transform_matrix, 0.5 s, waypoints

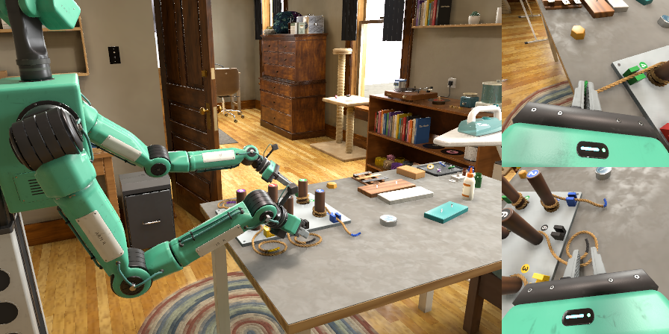R 685 -193 848, 73 26 -64, 33 -94 0, 22. L 874 248 820, 69 -41 -60, -51 -86 0, 6. Base. Camera 145 -1182 1420, 35 89 -31, 93 -37 -3
right matrix: 0.602 0.331 0.727 0.685 0.207 -0.944 0.258 -0.193 0.771 -0.005 -0.636 0.848; gripper: 0.022
left matrix: 0.515 -0.513 0.687 0.874 -0.307 -0.859 -0.411 0.248 0.801 0.001 -0.599 0.820; gripper: 0.006
base: 0.000 0.000 0.000

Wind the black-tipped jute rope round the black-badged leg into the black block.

right matrix: 0.608 0.273 0.746 0.723 0.176 -0.962 0.209 -0.176 0.775 0.004 -0.633 0.819
left matrix: 0.516 -0.510 0.688 0.874 -0.312 -0.860 -0.403 0.252 0.798 -0.007 -0.603 0.819; gripper: 0.000
